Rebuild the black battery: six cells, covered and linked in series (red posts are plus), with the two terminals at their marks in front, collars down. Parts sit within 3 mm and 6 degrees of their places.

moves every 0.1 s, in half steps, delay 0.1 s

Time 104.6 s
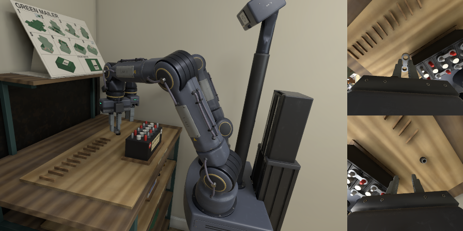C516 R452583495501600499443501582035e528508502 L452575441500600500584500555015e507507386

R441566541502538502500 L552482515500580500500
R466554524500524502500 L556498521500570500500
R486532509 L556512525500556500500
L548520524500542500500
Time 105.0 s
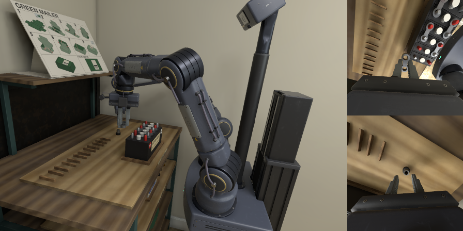C516 R439596504501600500469500595035e514517501 L461570444500600500600500502015e510506383

L537524521500528500500e494504499
L524524515500516500500
R502498500 L511516506500506500500
hold
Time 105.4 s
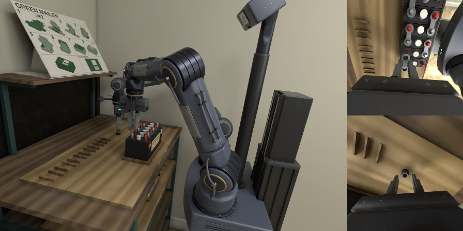C516 R438598504500600500470500595035e514518502 L468575448500600500598500479015e510506382

hold
hold
R500514498 L502502500
R500528498 L502510502502498502500
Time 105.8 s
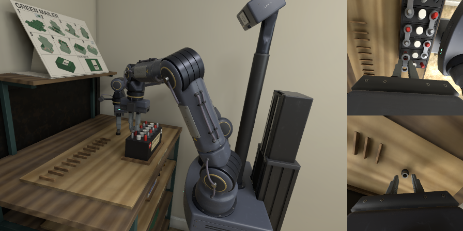C516 R438597504500600500470500595035e514518502 L469576448500600500598500479015e510506382

R502534498 L502520500
R502524500 L502528500
R502512500 L502528500
L502526500
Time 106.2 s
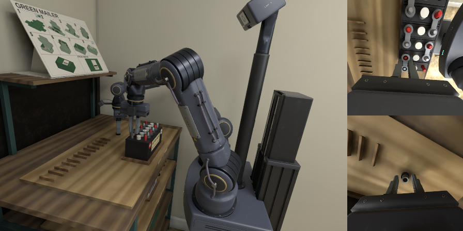C516 R438604504500600500470500595035e512519502 L469581448500600501598501479015e510506382

L502514498
hold
L502500500
hold
R502498500500502500474 L502500500500500500510
L502500500500500500506
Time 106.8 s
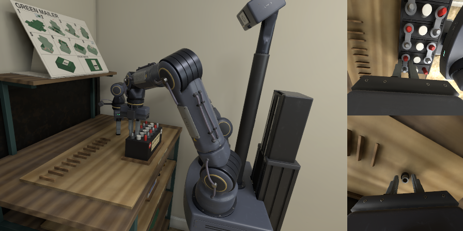C516 R438604504500600500470500595035e512519502 L469583448500600501598501479015e509507383

hold
hold
hold
hold
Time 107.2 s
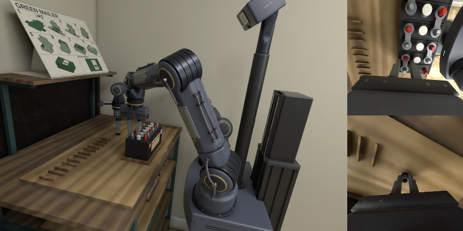C516 R438604504500600500471500596018e512519502 L469583448500600500598500479025e509507383

R502494498 L502494500
R503474497 L502474500
R509448496 L497448497
R528422490 L475432481
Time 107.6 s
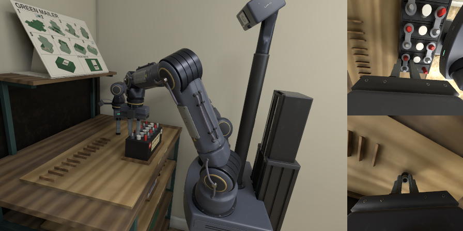C516 R438602504500600500471500596017e513519501 L469582448500600501598500479021e509507382

R549406481 L449430462500500500513
R571406470 L420442442
R588412465 L401452431
R602428460 L394464427
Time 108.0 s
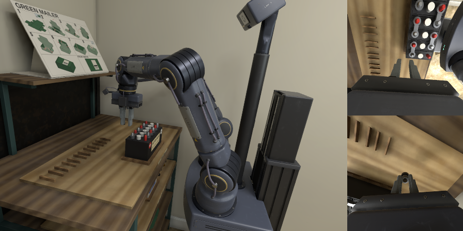C516 R447585500500600500471500596017e524510501 L459568442500600501598500479025e509507381

R608440458 L401474429
R611454456 L420482442
R617464452 L444488459
R617480452 L473494479
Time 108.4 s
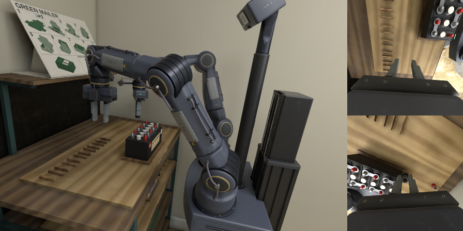C516 R468572492500600500471500596017e545501504 L439563427500600501598500479034e502511380

R611494456 L490498492
R583512468
R551522481
R523520491500500500500
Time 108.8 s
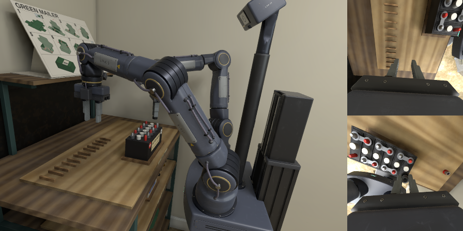C516 R489571483500600500471500596017e562499510 L435562425500600501598500479034e500513381

hold
hold
hold
R500502500
R498508502500500498500
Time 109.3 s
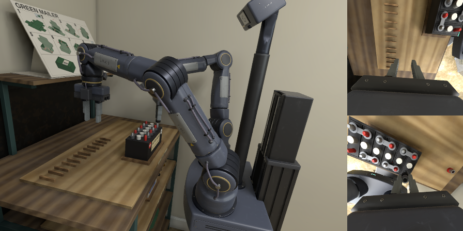C516 R492573482500600500471500596017e563499511 L435562425500600501598500479034e500513381

R498520502
R500528500
R502528500
R502524500
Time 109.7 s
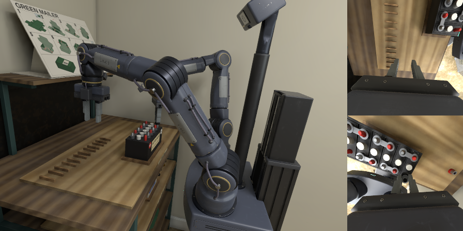C516 R491577482501600500471500596017e561499510 L435562425500600501598500479034e500513381

R502514500
hold
R502500500
hold
R502500500500500500510
R502500500500500500508
hold
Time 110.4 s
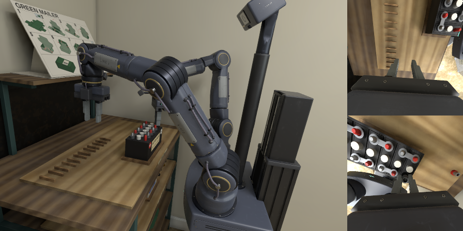C516 R491580482501600500471500596017e561499510 L435562425500600501598500479034e500513381

hold
hold
hold
R502496502
R502478502
